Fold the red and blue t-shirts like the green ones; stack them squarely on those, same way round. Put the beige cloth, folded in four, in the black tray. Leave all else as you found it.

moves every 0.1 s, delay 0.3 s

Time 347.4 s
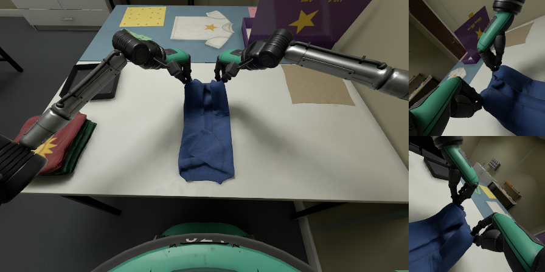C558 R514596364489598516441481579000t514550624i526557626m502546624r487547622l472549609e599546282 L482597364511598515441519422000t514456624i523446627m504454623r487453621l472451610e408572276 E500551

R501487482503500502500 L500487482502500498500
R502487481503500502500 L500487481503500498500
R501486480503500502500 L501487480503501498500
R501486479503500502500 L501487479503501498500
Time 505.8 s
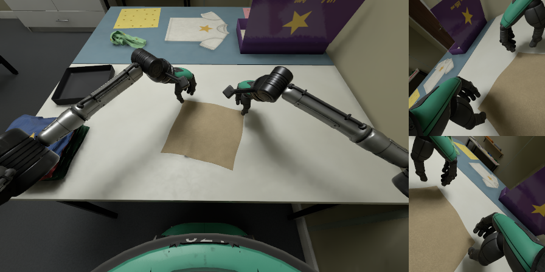C558 R531615352499600503485497599034t515523624i521572625m504572626r488572622l472574609e598571268 L482616365502600502441503420035t515478625i521429625m504428626r488427622l472426609e413572279 E500551

R500510500 L499511500
R500510500e499500500 L500512500
R500510500 L500511499
R500510500 L500509499
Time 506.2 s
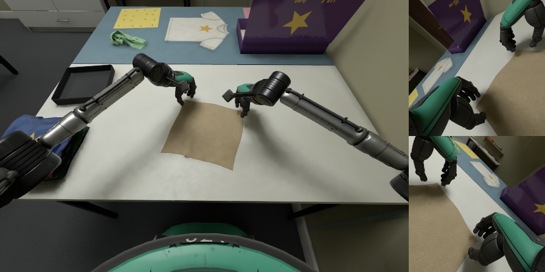C558 R531619352499600503485497599034t515523624i521572625m504572626r488572622l472574609e598572267 L482620365502600502441503420035t515478625i521429625m504428626r488427622l472426609e414573278 E500551

R500509499 L500508500
R500507500 L500507500
R500505500 L500505500
hold
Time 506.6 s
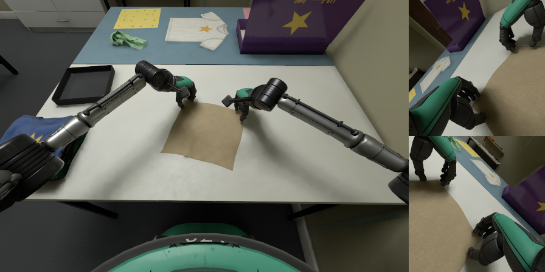C558 R531624352499600503485497599034t515523624i521572625m504572626r488572622l472574609e597573267 L482624365502600502440503420035t515478625i521429625m504428626r488427622l472426609e415574278 E500551

Rt501500500 L500502500
hold
hold
R501503499t501504501i500495500m500495500r500495500l500495500 L499502499t500494500i500505500m500506500r500505500l500505500
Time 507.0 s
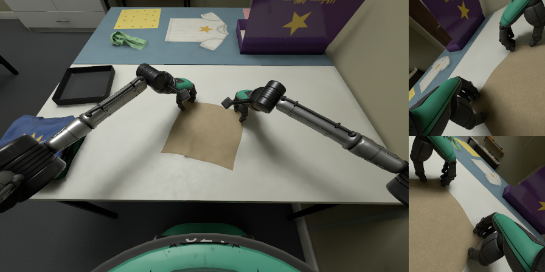C558 R531625352499600503485497599034t514523624i521572625m504572626r488572622l472574609e597573267 L482626365502600502440503420035t515478625i521429625m504428626r488427622l472426609e415575278 E500551

R501503498
R501503497t501504500i500494500m500494500r500494500l500495500 L498502498i500505500m500506500r500505500l500505500
Rt501506500i500494500m500494500r500494500l500495500 L498502498t500494500i500505500m500506500r500505500l500505500
R501504498t501505500i500494500m500494500r500494500l500495500 L498502498t500495500i500505500m500506500r500505500l500505500
R501503497i500494500m500494500r500494500l501495500 Lt500495500i500505500m500506500r500505500l500505500
Rt500505500i500494500m500494500r500494500l501495500 L498502499t500494500i500505500m500506500r500505500l500505500
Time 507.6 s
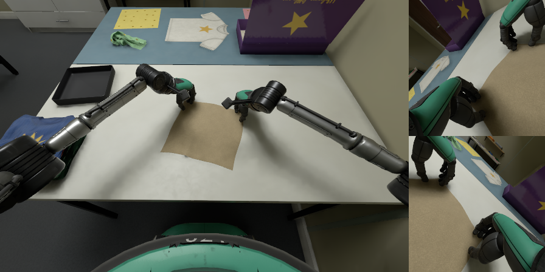C558 R531625351499600503485497599025t514526624i521566626m504566626r488566622l472569609e597573267 L481626364502600502440503420024t515473625i521434625m504435626r488433622l472431609e414575277 E500551

R501503498t500505500i500494500m500494500r500494500l500495500 L498502499t500494500i500505500m500506500r500505500l500505500
R501503498t500505500i500494500m500494500r500494500l500495500 L498502498t500494500i500505500m500506500r500505500l501506500
R501503497t501505500i500494500m500494500r500494500l500495500 L498502498t500493499i500505500m500506499r500505500l501506500
R501503498t501505500i500494500m500494500r500494500l500495500 Lt500493499i500506500m500506499r500505500l500506500
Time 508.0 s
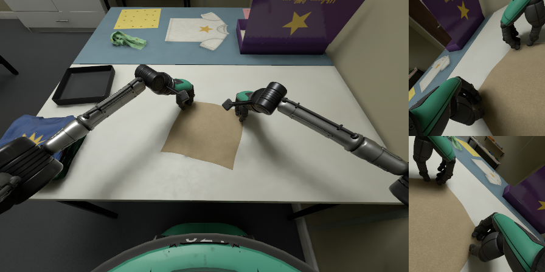C558 R531625351499600503485497599014t515531624i521559626m504559626r488560622l473563609e598573266 L481626364502600502440503420013t515469625i521439625m504441626r488438622l472437609e414575277 E500551

R501503498t501505500i500493499m500494500r500494499l500495500 L499502499t500494500i500506500m500506500r500505500l500505500
Rt500505500i500494498m500494499r500495499l500495500 Lt500495500i500506499m500505500r500505500l500505500
Rt500506500l500494500 Lt500494500i500506499r500505500l500505500
Rl500495500 Lt500494499r500505500
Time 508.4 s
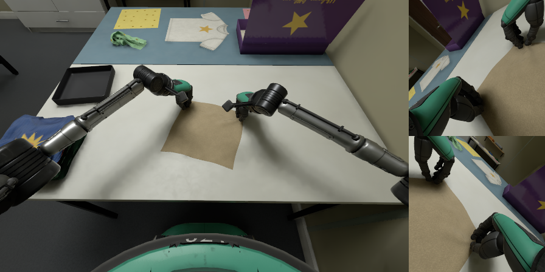C558 R531625350499600503485497599001t515536625i521552626m504552626r488552622l472557609e598573265 L480626363502600502441503420000t515461624i521446626m504449625r487445622l472444609e413575276 E500551

Rt501514495i499495498m501495497 L499502500t501492497i500505498m500503498
Rt503525489i498488495m501492496 L499502500t502480492i499511496m501506497
Rt504531483i498483492m501491495 Lt504470485i498516493m501509495
Rt505529485 Lt505467483i498517492m501509495
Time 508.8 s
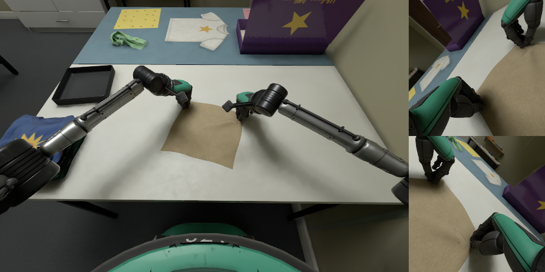C558 R531625349499600503485497599000t515539626i521548625m504548626r488547621l472550609e599573265 L480626363502600503440503420000t514459626i521449626m504452626r487451622l472450609e413575276 E500551

Ri499481491
Lt505471485
Li498519491
hold
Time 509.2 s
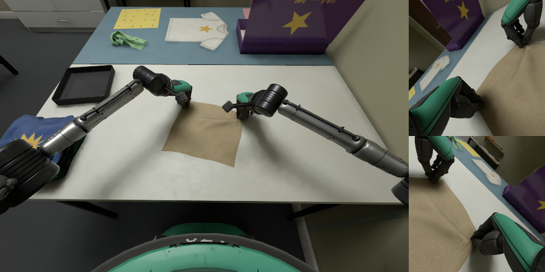C558 R531625349499600503485497599000t514545623i520550626m505546625r488547621l472549609e598573265 L480626362502600502440503420000t513455624i521450625m503454625r487453622l472451609e412575276 E500551

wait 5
R501500500 L500499501
R501498501 L500497502
R501496502 L501494503
R501493503 L501492503
R501492503 L501491502
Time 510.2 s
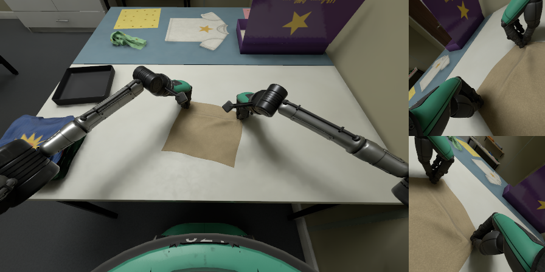C558 R531625349499600503485497599000t515545623i521550625m505547625r488547621l472549609e599573265 L480626362502600502440503420000t513453623i523450625m503454625r487453622l472451609e412575276 E500551

R501492503 L501492502
R500493502 L501493503t502504501i498499500m501495500r500496500l500497500
R500495502 L501495502t501505501i499499500m501495501
R500497501 L500497501i499500500r500497500l500497500
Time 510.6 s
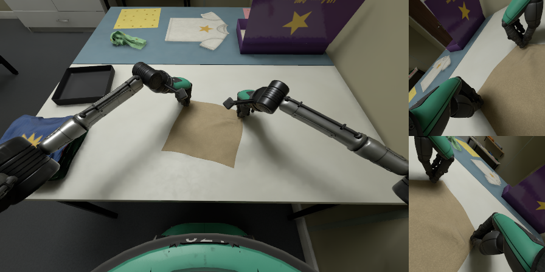C558 R532623350499600503485497599000t515545623i521550626m505547625r488547621l472549609e599573265 L480624363502600502441503420000t513453623i523450625m503454625r487453622l472451609e413574277 E500551

L500498500t500499499i500503499m500499500
Rt502508497i499494498m499501499r500504500l500504500
hold
Lt501496499i500503499
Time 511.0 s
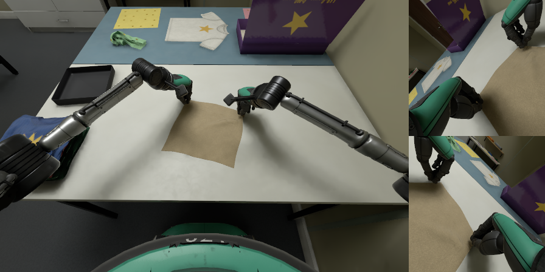C558 R532621351499600503485497599000t515545623i521550626m505547625r488547621l472549609e599572266 L480622364502600502440503420000t514457624i522448626m504450626r487449622l472448609e413574277 E500551

Rt502513495i499491496m500498498 Lm501501500
Rt502510496i499493497m500499499
Rt501506498i499495498m499500500 Lt500497499
Rt500500499i499497499m499501500 Li499502499
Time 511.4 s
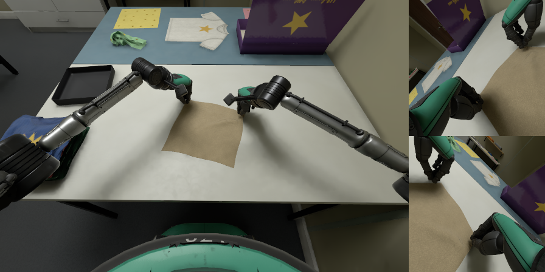C558 R532621351499600503485497599000t514544623i522551626m504549625r488551621l472553609e599572266 L480621364502600502441503420000t514457624i522448626m503450625r487449622l472447609e413574277 E500551

Rt500499499i500498499m499501500
Rt500499499
Li500503499
hold
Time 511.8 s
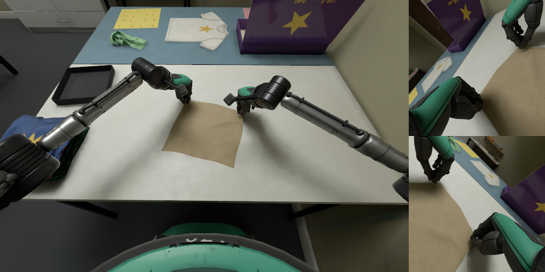C558 R532621351499600503485497599000t514544623i522552626m503549625r488551621l472553609e599572266 L480621364502600502441503420000t514456624i522448626m504450626r487449622l472447609e413574277 E500551

L501500500t500501500i500499500m500498500r500497500l500497500
Lt500512501i501489502m500488501r500489501l499489501
Rt501502500m501500500 L502500500t500523501i500479501m500482501r500477501l500481500
Rm501499500 L502499501t500523500i500482500m500481500r500482500l501482500
L503499501t500515499i499488498m500487499r500491499
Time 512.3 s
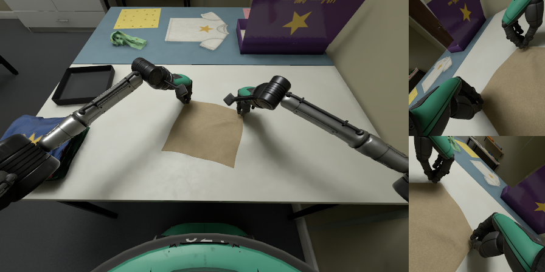C558 R532621351499600503485497599000t514542623i522551625m503550625r488551621l472553609e599572266 L480621364502600502441503420000t514457624i523448626m504449626r487449622l472447609e413574277 E500551

L503499501i499494499m500493499r500495499l501493499
L503499500t501501500
L503499500i499499500
L503499501
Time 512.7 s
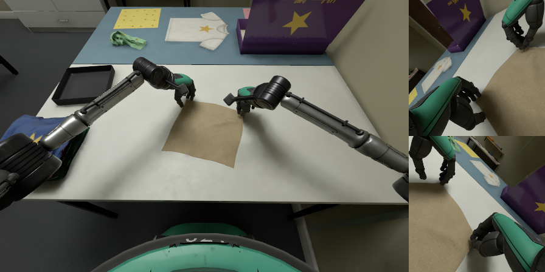C558 R532621351499600503485497599000t514543623i522551625m504550625r488551621l472553609e599572266 L481621365502600502441503420036t514480624i522428626m504429626r487428622l472427610e414574278 E500551

L503500501499500500500
L503500501
L503500500
L502499500
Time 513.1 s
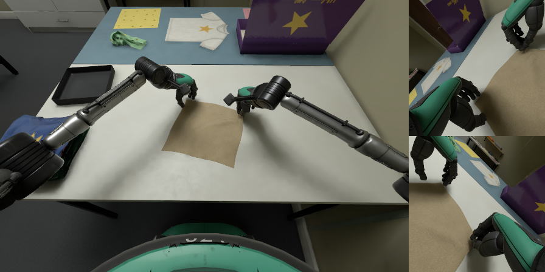C558 R532621351499600503485497599000t514543623i522551625m504550625r488551621l472553609e599572266 L482621365502600502441503420040t515481624i521426626m504426625r487425622l473423609e415574278 E500551

L502499500
Ri499498500
hold
hold
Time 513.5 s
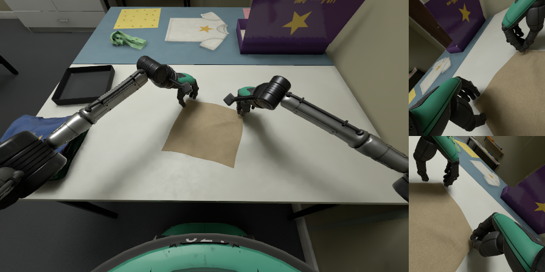C558 R532621351499600503485497599000t514543623i522551625m504550625r488551621l472553609e599572266 L484621365502600501440502420040t515481624i521426626m504426625r487425622l473423609e416574279 E500551

hold
L499502500
L499503499e498498501
Ri500498499 L500505499
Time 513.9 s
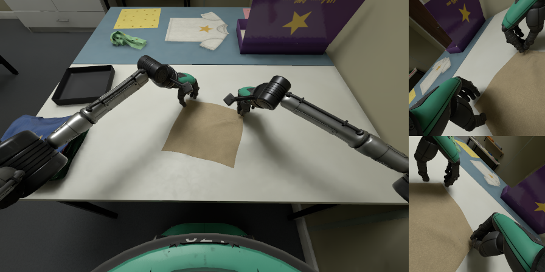C558 R532621351499600503485497599000t514542623i522552626m504550625r488551621l472553609e599572266 L484621365502600501440502420040t515481624i521426626m504426625r487425622l473423609e416574279 E500551

L500505499
L500507499
L500507498
L500507498
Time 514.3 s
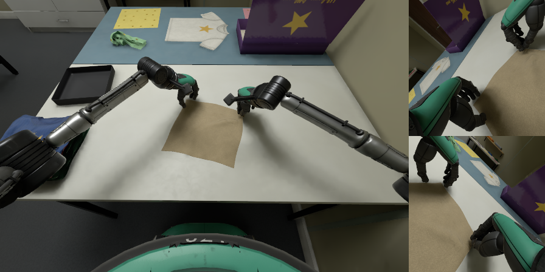C558 R532621351499600503485497599000t514542623i522551626m504550625r488551621l472553609e599572266 L484622365501600501440502420040t515481624i521426626m504426625r487425622l473423609e416573279 E500551

L499506499
L499505499
L499504499
hold
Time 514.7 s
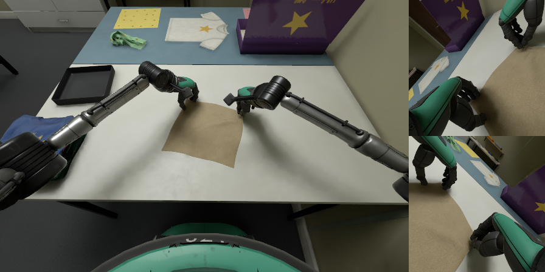C558 R532621351499600503485497599000t514542623i522551626m504550625r488551621l472553609e599572266 L484625364502600501441502420040t515481624i521426626m504426625r487425622l473423609e416574278 E500551

hold
Lt501496501i500506500m500505500r500505500l500506500
L499503499
L498503498i500506500m500505500r500505500l500506500
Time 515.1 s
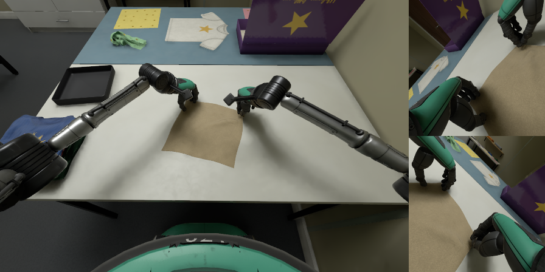C558 R532621351499600503485497599000t514542623i522551626m504550625r488551621l472553609e599572266 L483626364502600501440502420039t514480624i521426626m504426625r487425622l473423609e416574279 E500551

L498504498t500494500i500506500m500505500r500505500l500505500
L498504498t500494500i500506500m500505500r500505500l500505500
L499504498t500494500i500507500m500505500r500505500l500505500
L498504498t500494500i500507500m500505500r500505500l500505500
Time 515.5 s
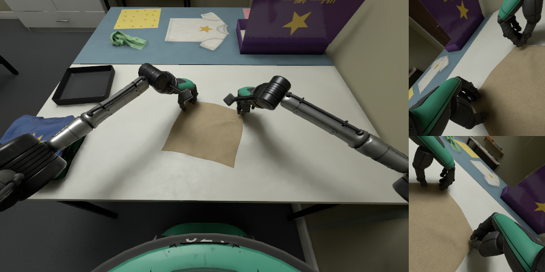C558 R532621351499600503485497599000t514542623i522551626m504550625r488551621l472553609e599572266 L483626364502600501441502420029t515477625i521433626m504432625r487431622l473430609e415574278 E500551

L498504498t501494500i500507500m500505500r500505500l500504500
L498504498t501494500i500507500m500505500r500505500l500504500
L498504498t500493500i500507500m500505500r500505500l500504500
L498504498t500493499i500507499m500505500r500505500l500504500
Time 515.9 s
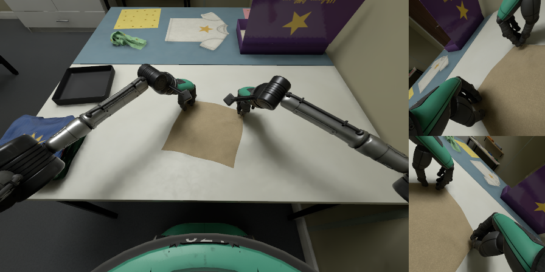C558 R532621351499600503485497599000t514542623i522551626m504550625r488551621l472553609e599572266 L483626363502600501440502420016t515471625i521442626m504439625r487438622l472437609e415575278 E500551

L498504498t500493499i500508498m500505500r500505500l500504500
L498504498t500494500m500506500r500506500l500505500
Lm500506500r500506500l500505500
Lt500495500m500506500r500506500l500505500
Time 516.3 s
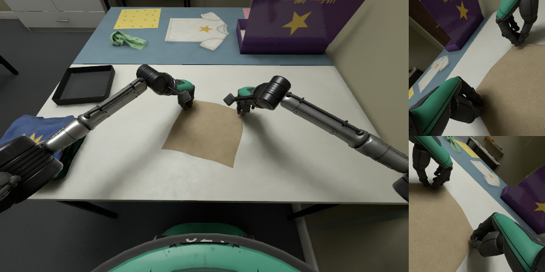C558 R532621351499600503485497599000t514542623i522551626m504550625r488551621l472553609e599572266 L482626363502600501440502420003t515464625i521449626m504444626r487443622l472441609e414575277 E500551

L499504499t500493499m500505499r500506500l500505500
Lt500492499l501505500
hold
Lt501491497i499505499m500503499
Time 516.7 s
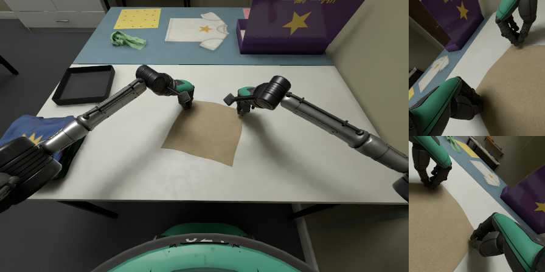C558 R532621351499600503485497599000t514542623i522551626m504550625r488551621l472553609e599572266 L482626362502600502440502420000t514461625i522451625m504451626r487450622l472447609e413575277 E500551

Lt503479491i498511495m501506497
Lt504470484i497518492m501509495
Lt505468483i498519491m501509495
Lt505471485
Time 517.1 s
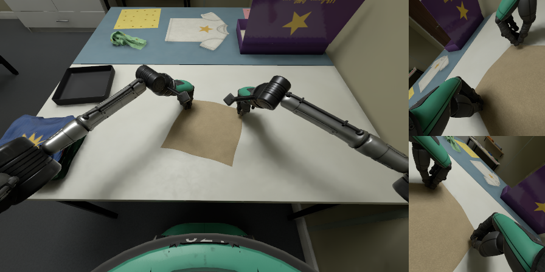C558 R532621351499600503485497599000t514542623i522551626m504550625r488551621l472553609e599572266 L482626362502600502440502420000t514457625i521450626m504453625r487453622l473451609e413575277 E500551

hold
Lm502507496
Li498519491
hold
hold
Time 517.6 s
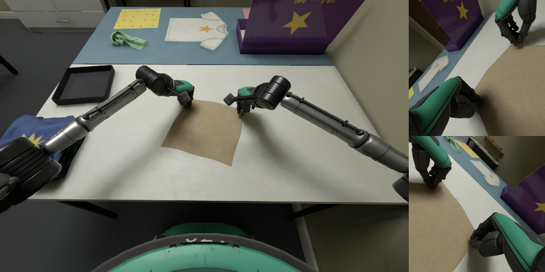C558 R532621351499600503485497599000t514542623i522551626m504550625r488551621l472553609e599572266 L482626362502600502440502420000t513453623i521450626m503454624r487454622l473451609e413575277 E500551

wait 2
L500501500
L500498501
L500495502
L500492502
L501491502
L501491502
L501492503
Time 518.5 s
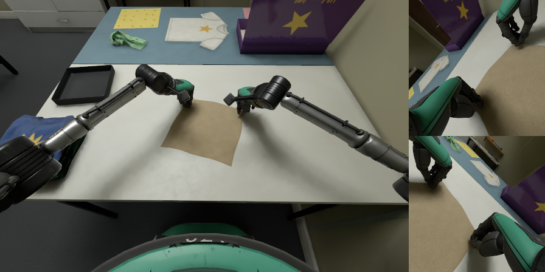C558 R532621351499600503485497599000t514542623i522551626m504550625r488551621l472553609e599572266 L482625363502600501441502420000t513453623i522450625m503454624r487454622l473451609e413575277 E500551

L500494502t502504502i499499500m501496501r500496500l500496500
L500497501t501505501i500499500m501495501
hold
Lt500501499
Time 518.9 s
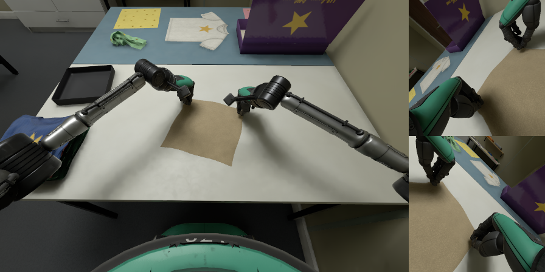C558 R532621351499600503485497599000t514542623i522551626m504550625r488551621l472553609e599572266 L482622364502600501441502420000t514454623i522449626m503453625r487453622l473451609e414573278 E500551

Lt500498499i499503499m500499500
Lt500496499m500501500
Rt501500500i499500500m500502500r499502501l500502500 Lt500499500i500501500m500498500r500497500l499497501
Rt500489501i501510501m500511501r499513502l499510501 L500499500t500512501i501489502m500493501r500489501l499491501
R500499501500501500500t500477501i502523501m500521501r500523501l499519501 L501499501500499501500t501521501i501477501m500477501r500478501l499477501
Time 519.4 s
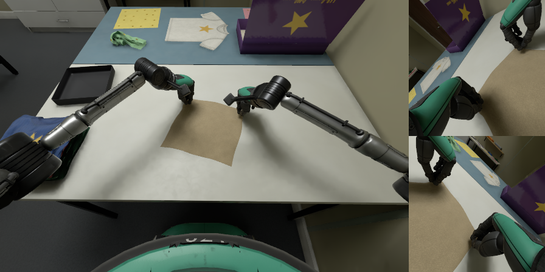C558 R532621351499600503485497599000t514542623i522551626m504550625r488551621l472553609e599572266 L482622364502600501441502420000t514456624i522448626m504449625r487450622l473447609e414573278 E500551

Rt500474501i500522501m500524501l501520500 L501499502t500527500i500479499m500475500r500477500l500477500
R499499502499501499500i499514499m500516499r501510499l501516499 L501500502i499483497m500482499
Rt501492500i498508498m500509499r500508499l501510499 Lt500511499i499491498m500492499r500491499l501492499
R499500501500501500500l500506499 L501499501500499500500t501503500i499496499
R499500501500501500500 L501499502m501499500
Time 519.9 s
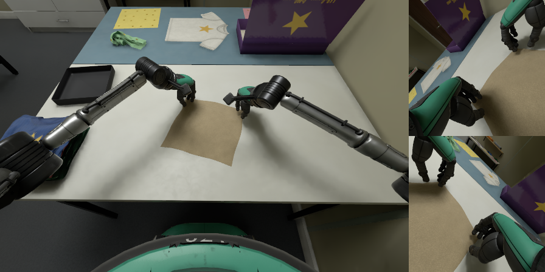C558 R532620351499600503486497599031t514523625i523570627m504569626r487571623l471570610e598572266 L482621364501600501441502419029t514475625i523430628m503430626r487430623l471427611e414573279 E500551

R499500501500501500500i500501500m500501500 L502499502
R499499502499501500500 L502499502
L501499502500499500500
R500499502500501500500 L501500502
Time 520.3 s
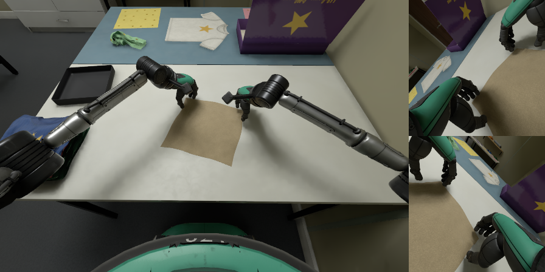C558 R532621352500600502487498599048t515515625i521578625m504578625r487579622l472581609e597572267 L483621365501600501442501419047t515485624i521422625m504422625r487421622l472419610e415573279 E500551

R500500501500502500500 L501500502
R500500501 L501499502500499500500
hold
R499499501 L501499501
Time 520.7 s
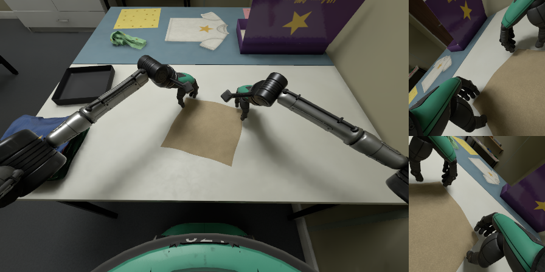C558 R531620353500600501488499599048t515515625i521578625m504578625r487579622l472581609e596572268 L483621366501600501443501418047t515484624i521422625m504422625r487421622l472419610e416573280 E500551

R499499501
hold
hold
hold
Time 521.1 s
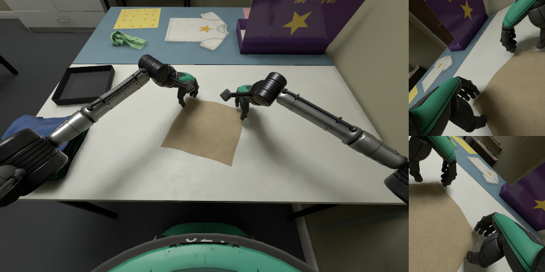C558 R531620353500600501490499599048t515515625i521578625m504578625r487579622l472581609e596573268 L484621366501600501443501418047t515484624i521422625m504422625r487421622l472419610e417573280 E500551

R500501499 L500501500
R499503499 L500503500
R499505499 L500505499
R498505499 L500506499
R499506499 L500507499
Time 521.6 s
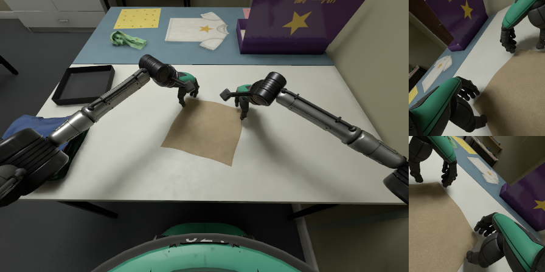C558 R531621353500600501490499599048t515515625i521578625m504578625r487579622l472581609e596573268 L484621366501600501443501418047t515484624i521422625m504422625r487421622l472419610e417573280 E500551

R499506499 L500507499499500500500
R499506499 L501507499
R498505498 L501506499
R498505498 L501505499
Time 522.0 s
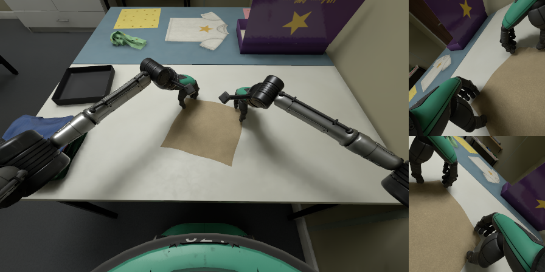C558 R531623353500600501490499599048t515515625i521578625m504578625r487579622l472581609e595573268 L484624366501600501443501418047t515484624i521422625m504422625r487421622l472419610e417574280 E500551

R499504499499501500500 L500504499
hold
R500503500500500500500
hold
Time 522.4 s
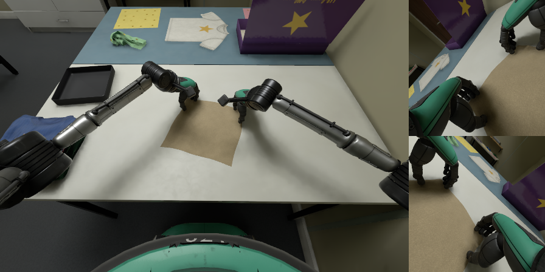C558 R530625352500600501490499599048t514515624i521578625m504578625r487579622l472581609e595574268 L484626366501600500443501418047t515484624i521422625m504422625r487421622l472419610e418574280 E500551

Lt501501500
Lm499499500
R500503499t501506500i500495500m500495500r500494500l501493500 Lt501495500i500505500m500506500r500506500l500504500
R500503498t501512500i500489500m500489500r500489500l501488500 L499503499t501489500i500511500m500511500r500512500l500510500
R501503498t501512500i500488500m500488500r500488500l500487500 Lt501489500i500512500m500512500r500513500l500510500
R501503498t501512500i500490500m500490500r500495500l500495500 L498503498t500489500i500510500m500505500r500506500l500510500
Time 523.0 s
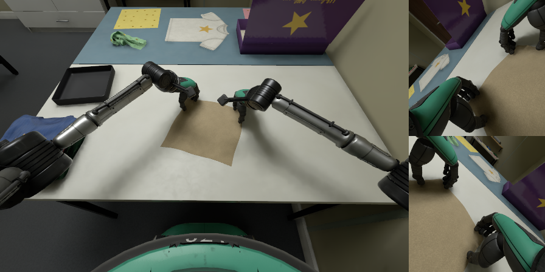C558 R530625353500600501490499599048t514515624i521578625m504578625r487579622l472581609e595574268 L484626366501600500443501418047t514484624i521422625m504422625r487421622l472419610e418574280 E500551

R501503498t501510498i500495499m500498499r500495500l500496500 Lt500496500i500505500m500505500r500505500l500505500
R501503498t502522493i500489497m500495498r500494500l500495500 L498503499t500498500l500504500
R501503498t503528489i499485495m501492497r500493500l500494500 L498503499t500497500
Rt502521491i499488496r500495500 L498503498t501495499i499503499r500505500l500505500
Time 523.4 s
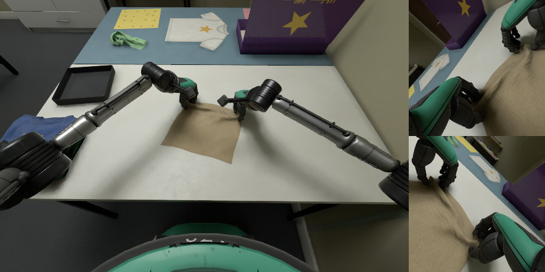C558 R530625352500600501490499599021t515529624i521564625m504565625r487567622l472568609e595575268 L484626365501600500443501418023t515473624i521436625m504434625r487434622l472432610e417575279 E500551

R501501498t501510496i499493498m500495499r500496500l500497500 L498503498t501485496i499509498m500504499r500506500l501506500
R501501498t501505498i500494498m500498500l500497500 L498503498t503477492i499514496m500506498
Rt501502500i500495499r500497500l500497500 L498502499t502483494i500510497l500503499
Rt500498502i500497500m500499501 Lt500495499i500505499r500503500l500503499
